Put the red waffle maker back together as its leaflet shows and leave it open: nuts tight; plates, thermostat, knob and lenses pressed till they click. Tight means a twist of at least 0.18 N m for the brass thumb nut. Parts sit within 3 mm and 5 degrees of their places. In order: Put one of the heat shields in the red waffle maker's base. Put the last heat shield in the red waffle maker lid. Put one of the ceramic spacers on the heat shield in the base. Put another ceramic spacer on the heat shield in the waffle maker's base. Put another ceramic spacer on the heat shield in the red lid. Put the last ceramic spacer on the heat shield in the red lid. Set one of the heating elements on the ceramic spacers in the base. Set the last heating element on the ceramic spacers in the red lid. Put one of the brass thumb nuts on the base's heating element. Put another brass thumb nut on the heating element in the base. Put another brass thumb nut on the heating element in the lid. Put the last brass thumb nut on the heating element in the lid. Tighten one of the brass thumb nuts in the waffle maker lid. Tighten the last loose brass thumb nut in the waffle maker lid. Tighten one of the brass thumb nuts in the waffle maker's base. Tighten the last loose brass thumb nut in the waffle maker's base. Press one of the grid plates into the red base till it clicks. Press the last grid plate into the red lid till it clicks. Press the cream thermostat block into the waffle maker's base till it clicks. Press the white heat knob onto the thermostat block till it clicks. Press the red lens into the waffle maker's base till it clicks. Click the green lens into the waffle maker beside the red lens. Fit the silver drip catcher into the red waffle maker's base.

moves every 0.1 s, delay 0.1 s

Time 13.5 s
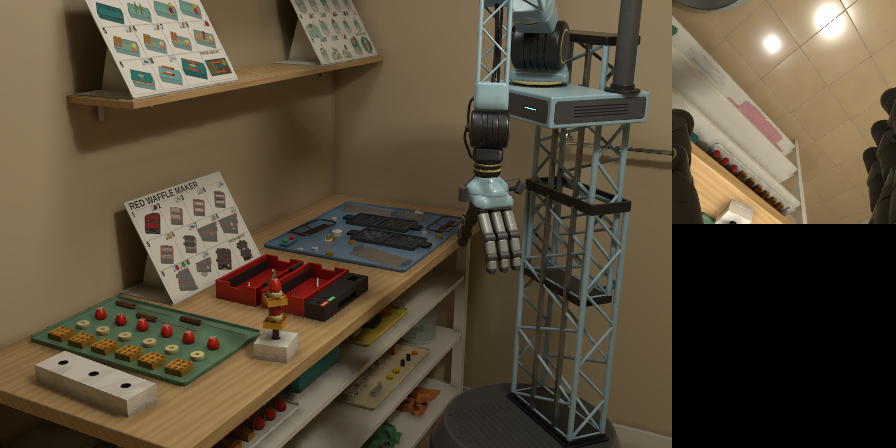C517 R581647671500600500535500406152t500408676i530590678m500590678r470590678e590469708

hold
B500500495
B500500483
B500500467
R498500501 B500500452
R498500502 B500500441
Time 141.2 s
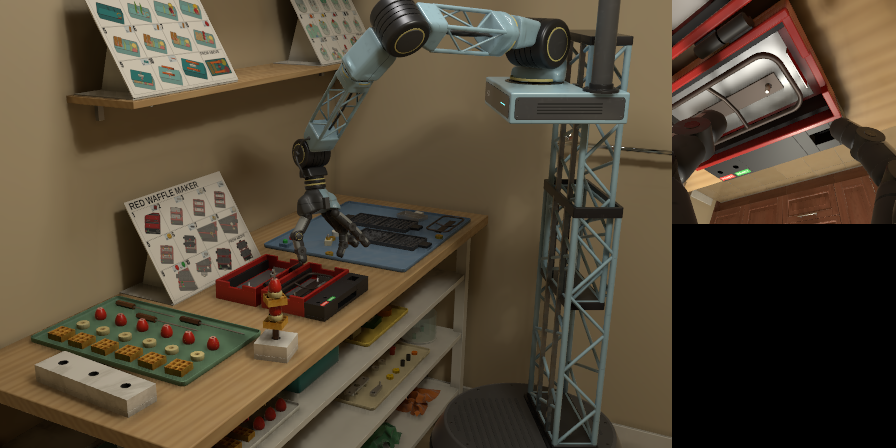C517 R493680771509597476593501537104t500434677i530621660m500561679r470623658e535525731

R541499555502530499500i500504497e488492520
R540499555502530499500e486494523
R540500555502530499500e485497525
R540500554502530499500e484501528
R541500554502530499500e483504531
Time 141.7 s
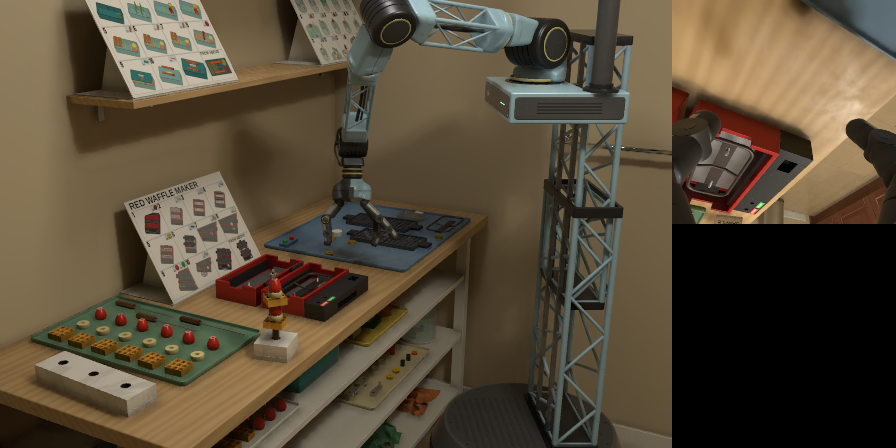C517 R513680798496597477599500483112t500432676i530624657m500567678r470624657e527522744

R540500554502530499500e482506535
R540500554502530499500e482508537
R540500553501530499500e481509541
R540500554501530499500e481510545
R540500554501530499500e482511550
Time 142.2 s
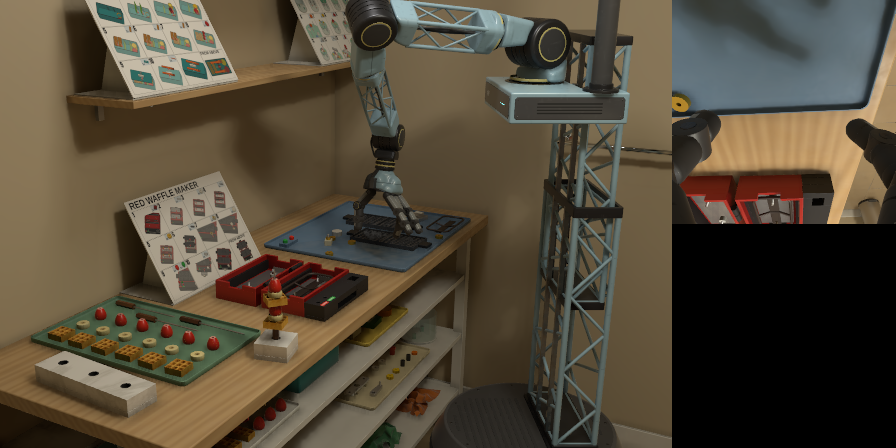C517 R533680826487598484576499435112t500432676i530625657m500567678r470624657e518526764

R540500554501530499500e484512552
R540499553501530498500
R541500554501530498500
R540500554501530498500
R540500553501530498500
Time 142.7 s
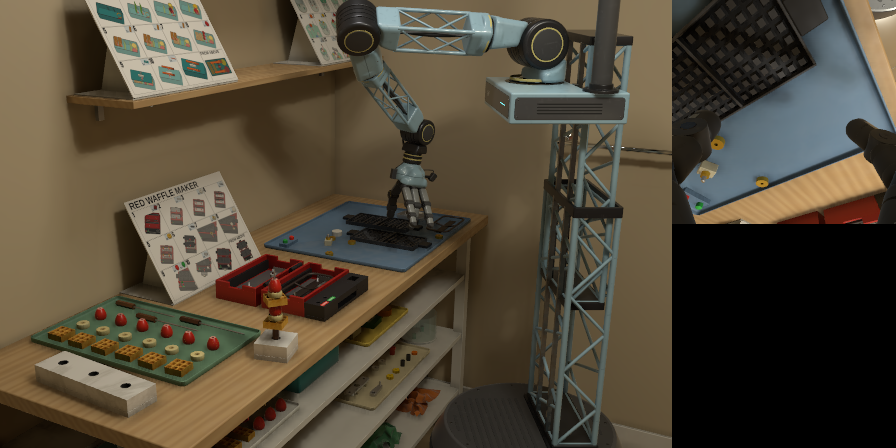C517 R554680853483598493531499405112t500432676i530625657m500567678r470624657e511532795

R539500553500530498500
R539500553500530498500e504506569
R540500554500530498500
R539500553500530498500
R539500553500530498500
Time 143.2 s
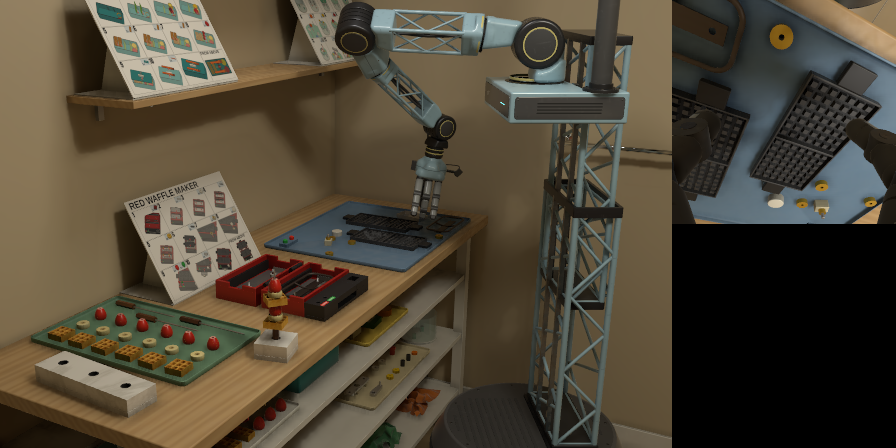C517 R574680881485599502478498403112t500432676i530625657m500567678r470624657e514534831

R539503553500530498500
R538507552500529498500e524501564
R534516546499526499500e523510556
R528523537499521499500
R516526521500513499500
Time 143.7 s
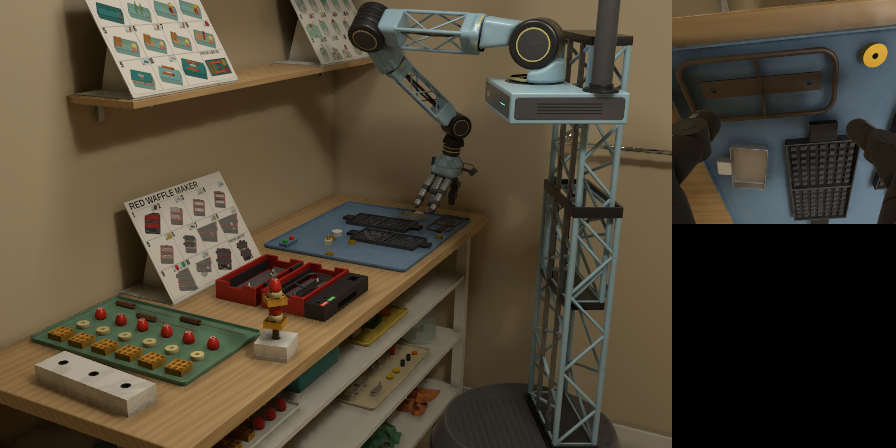C517 R592686905489599506435497424112t500432676i530625657m500567678r470624657e526537863

R506523508
R500514500
hold
hold
hold
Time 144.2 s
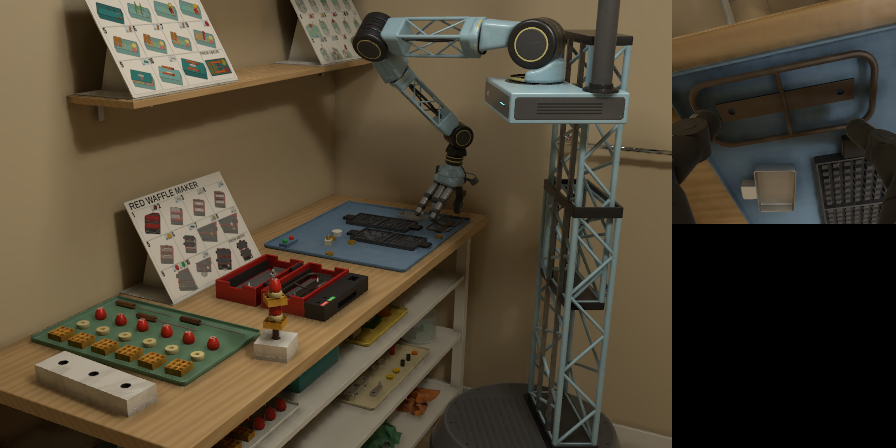C517 R593693908490599507432498427112t500432676i530625657m500567678r470624657e528542866

R500508499
R500516499t500496500m500504500
R501520499500499500500t500492500m500507500
R500518499t500489500m500510500
R500511499t500488500m500511500
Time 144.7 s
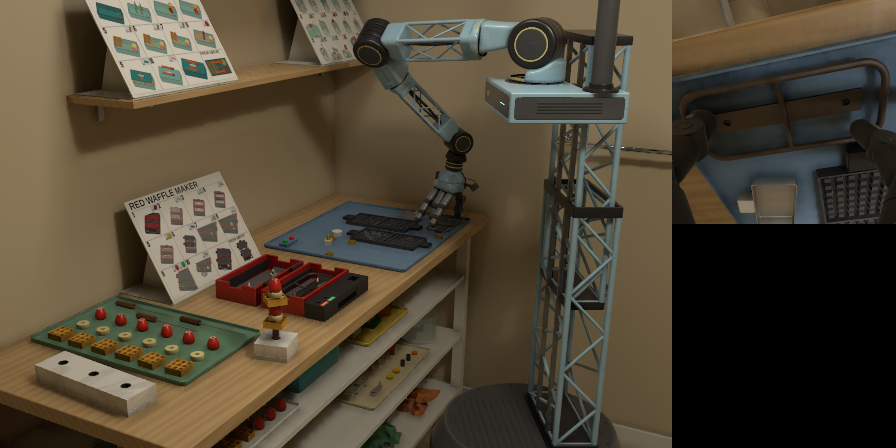C517 R593700907490599507432498426125t500425676i530625657m500573678r470624657e528549866

Rt500490500m500509500
Rt500492499
Rt500492498m500508498
Rt500492497m500509497
Rt500491497m500511497
Rt500490497m500512497
Rt500489496m500514496
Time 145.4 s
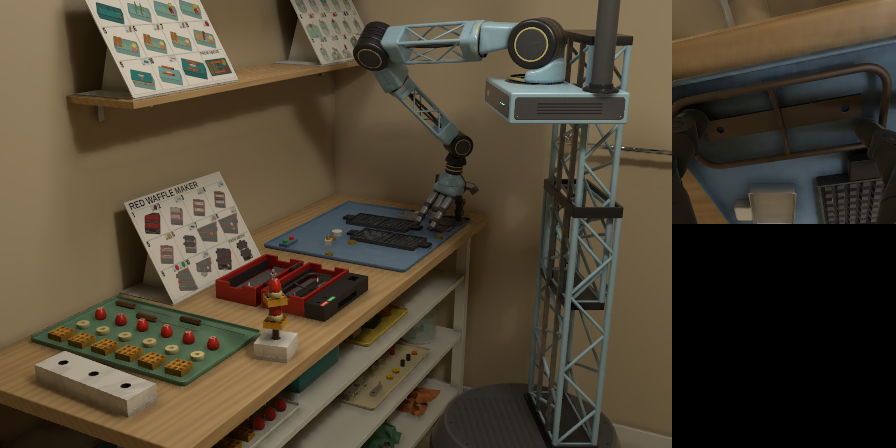C517 R593701907490599507432498426131t500420677i530625657m500575680r470624657e528549866

Rm500515496
Rt500487496m500517496
Rt500486496m500518495
Rm500519494
Rm500521493
R500501500t500486495m500522492
Rm500524492
Rt500485495m500525491
Rm500526491
Rm500527490
Rm500528489
Rt500484494m500530488
Rm500531487
R500499500m500532487
R500496499t500483494m500533487
R500493500m500533487
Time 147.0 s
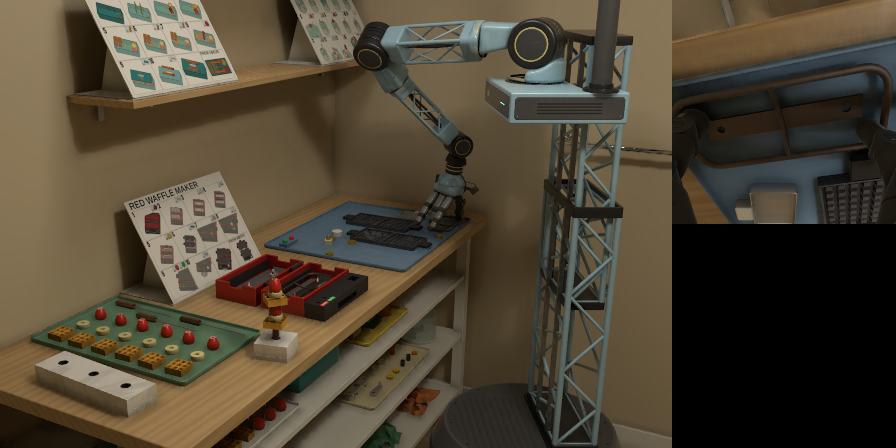C517 R593700907490599507432499426131t500422677i530625657m500577679r470624657e528549866

R500490500m500533486
R499482499t500481494m500533486
R496475496500498500500m500534485
R485469486500491500500
R472470473500483500500t500480493m500534485
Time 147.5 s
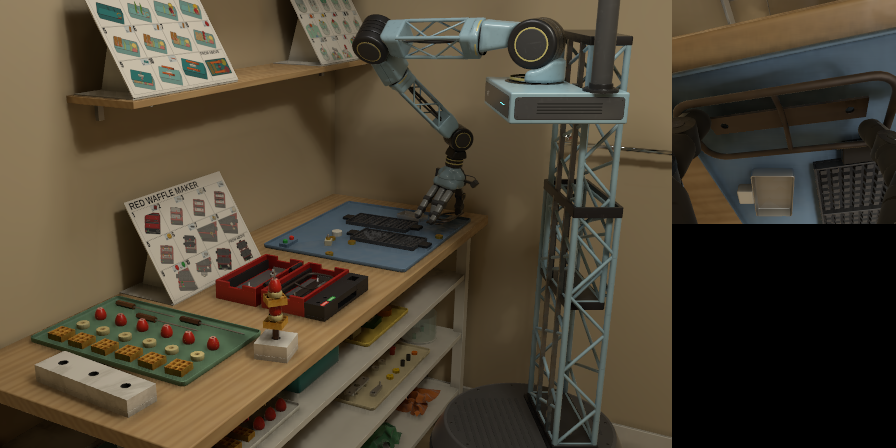C517 R592692906490599507434499425133t500423677i530625657m500579679r470624657e526540862

R459476462500476500500m500535485e474482441
R453485456500472500500t500479493m500535484
R451493454500470500500m500535484
R451496454499470500500t500478492
R450498453499471500500t500477492m500535483
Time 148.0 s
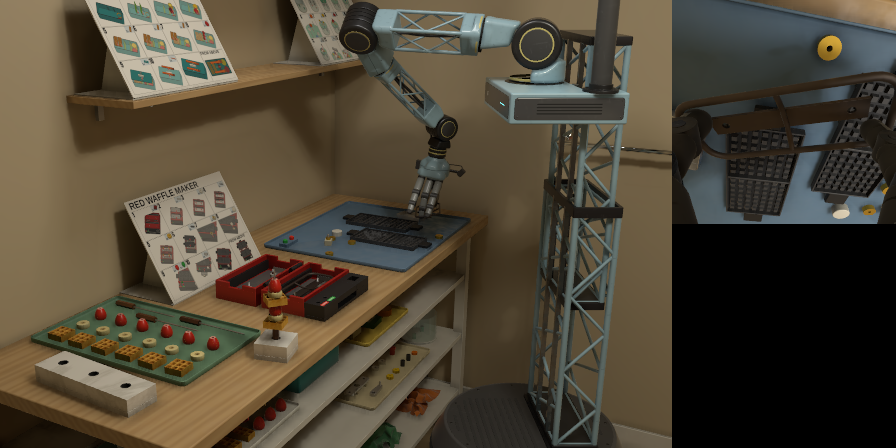C517 R571683886488599502474499403133t500424677i530625657m500580679r470624657e514533830

R450498453500471500500
R450499453500470500500t500476492m500536483
R450499454500470500500e499491436
R451499454499471500500t500476491e502492438
R451498453499471500500
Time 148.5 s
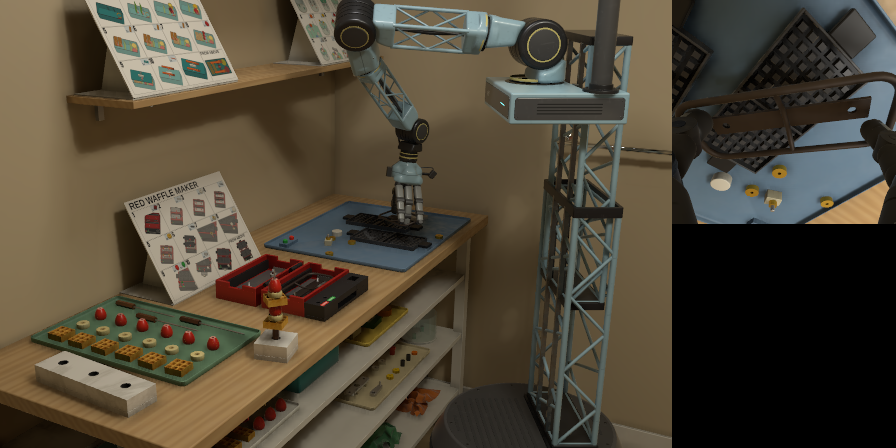C517 R545682862489599496527499404133t500424677i530625657m500580678r470624657e512528796

R450498453500470501500t500475491m500537483
R450498453500470501500
R451499453500471500500m500537482
R450498453500471500500
R450498453500471500500e512495460
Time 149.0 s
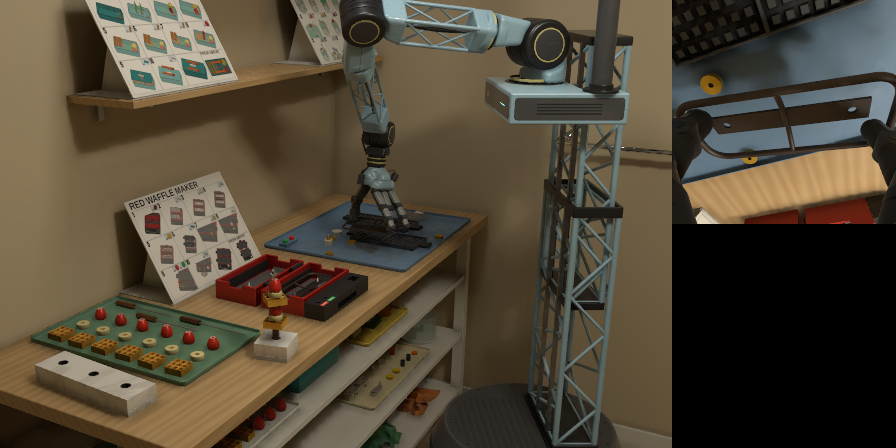C517 R520682838493599490572498431133t500425677i530625657m500581679r470624657e517523770

R450498453499470500500t500474491e513498460
R451499453499470500500m500538481
R451499453500471501500
R449497453500471501500
R450498453500471500500
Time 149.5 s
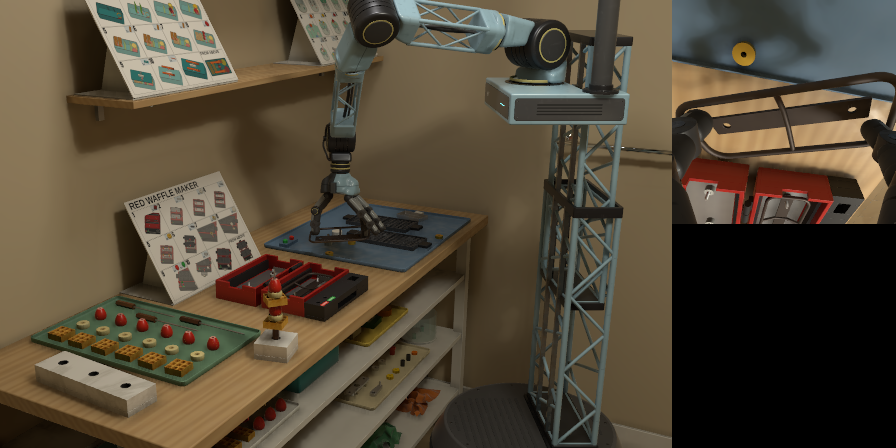C517 R495681814499599488597498477133t500424677i530625657m500581679r470624657e523524752

R450499453500471500500
R451499452499471501500m500539480e509513478
R451498452499470501500
R451498452500470501500
R451499453500471501500
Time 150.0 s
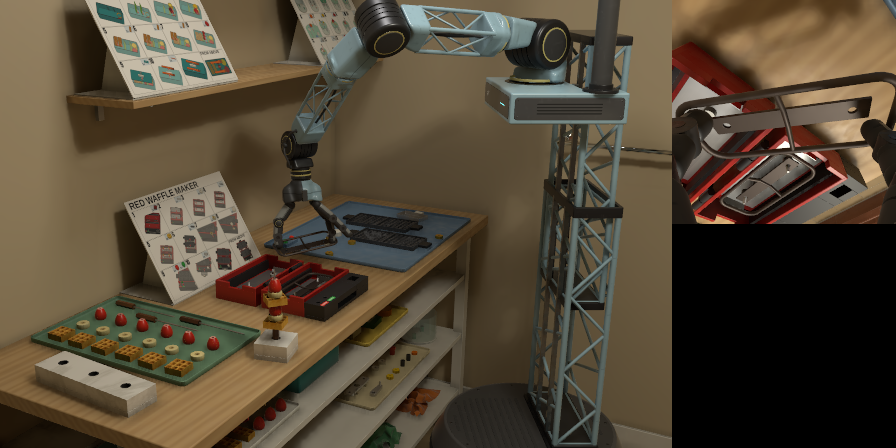C517 R469680790506599489595498530133t500424677i530625657m500581679r470624657e527531742

R451500453499471501500t500473491
R454502456499473501500m500540479
R460507462499476501500t500473490
R474513474499484501500
R487517487499492501500m500541479
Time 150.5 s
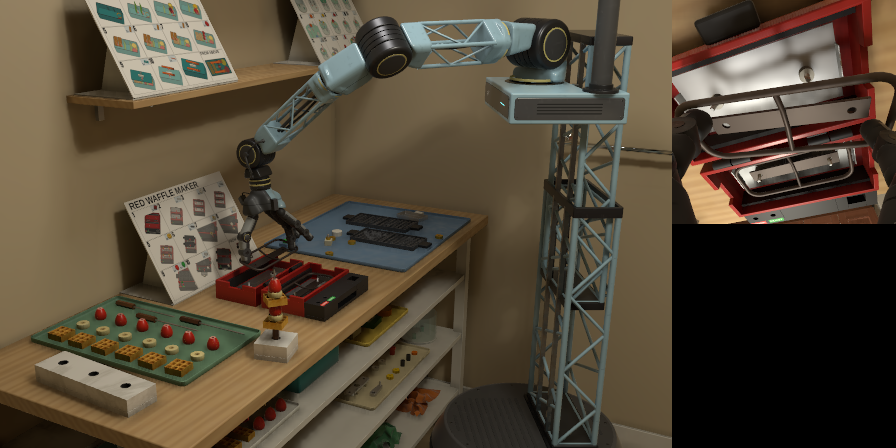C517 R447682768511599493571497571133t500424677i530625657m500580679r470624657e526545742

R496512496
R499504500
hold
Rm500541478
R500500500500500500500
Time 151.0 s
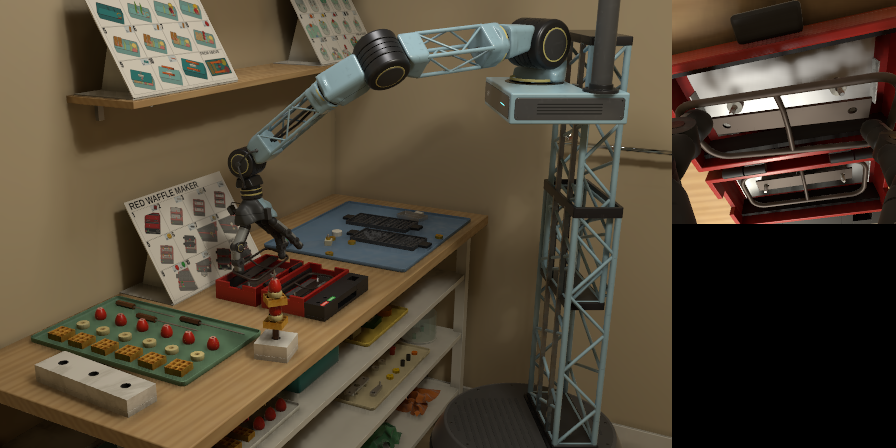C517 R445686766510599493568498573133t500424677i530625657m500581678r470624657e526548743

Rm500542478
R499502502496500496500e495511511
R498504503492501492500e491522522
R498507505489501490500e488529531
R498506503489500490500e488530534
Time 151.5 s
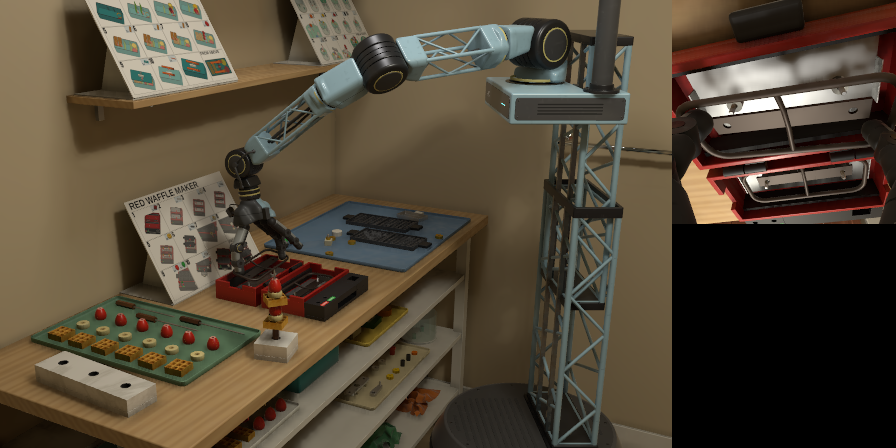C517 R444687766517598486568498573133t500425677i530625657m500581678r470624657e523555750

R500506502492500493500e492523526
R500506502e496514514
R500506501
R500505500499500500500m500541479
R500505500
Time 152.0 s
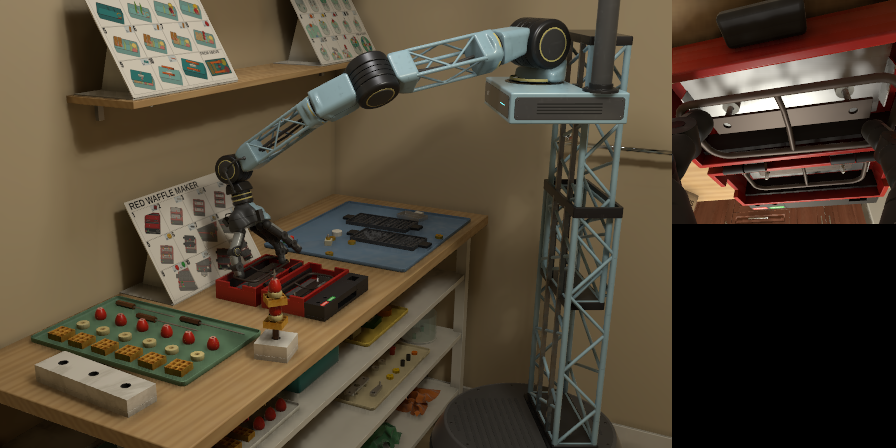C517 R444690767524594478568499573133t500425677i530625657m500581678r470624657e521563758

R500504500
R500503500m500541480
R500502499m500540480
R500503499
R500503500t500472490
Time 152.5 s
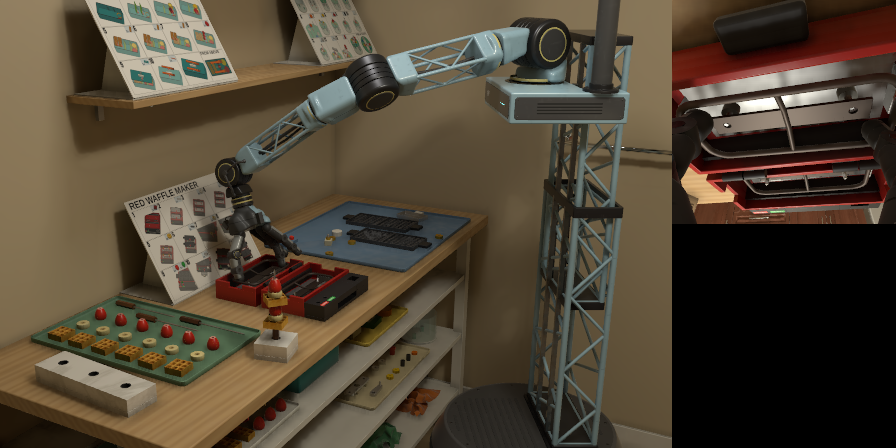C517 R444692767525594477569500573133t500425677i530625657m500581678r470624657e521565759

R500504500
R500505500
R500505500
R501503501
hold
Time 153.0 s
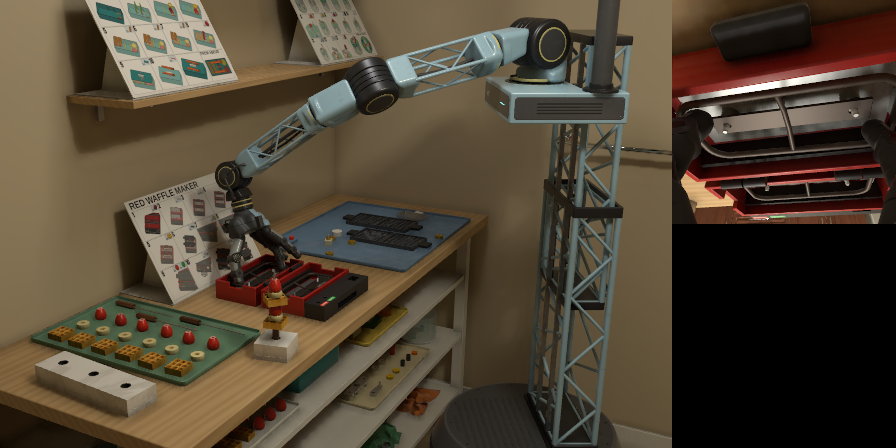C517 R443695766525594477568500573133t500425677i530625656m500581678r470624657e521567760

hold
Rt500476492m500535483
R500499500t500494498m500507497
Rt500501499m500496499
R500498500t500506499m500490500
R500498500t500509499m500487500
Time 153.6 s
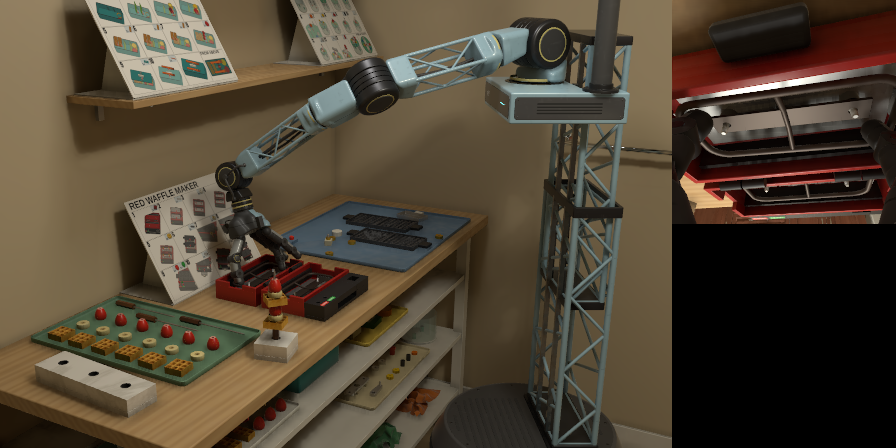C517 R444695767525594478568500573131t500425676i530625656m500579678r470624657e521566759

R500497500t500508500m500487501
R500495500t500505500m500488500
R500486501t500504500m500489500
R502478504t500505500m500489500
R507472516501502501500t500507500m500489500
